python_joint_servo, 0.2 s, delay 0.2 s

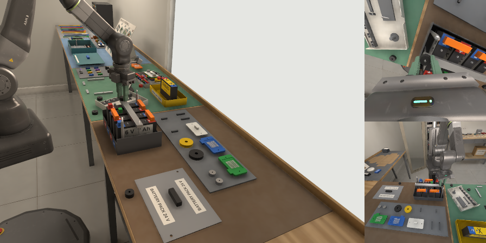R joints 4 34 100 0 46 165, 480 -93 974, 0 0 -100, 20 -98 0, 27. Torso joints 519. Base. Camera -27 -1010 1433, 60 64 -48, 75 -66 8
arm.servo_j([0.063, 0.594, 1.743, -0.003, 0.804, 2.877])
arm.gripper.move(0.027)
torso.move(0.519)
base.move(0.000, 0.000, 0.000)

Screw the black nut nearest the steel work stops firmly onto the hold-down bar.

arm.servo_j([0.062, 0.596, 1.742, -0.003, 0.804, 2.886])
arm.gripper.move(0.042)
